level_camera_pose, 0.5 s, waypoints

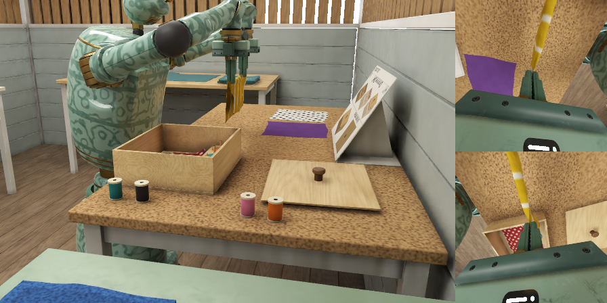R 11 159 1324, 0 100 -1, 97 -1 -24, 2. L 56 157 1498, 0 100 0, -97 0 24, 2. Base. Camera 1202, 0 29 96, 100 0 0
R503540581500600499597499476002 L514539625500600500403500524002 B500500500

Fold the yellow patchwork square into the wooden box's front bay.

R502540581500600499597500476000 L513539625500600500403500524001
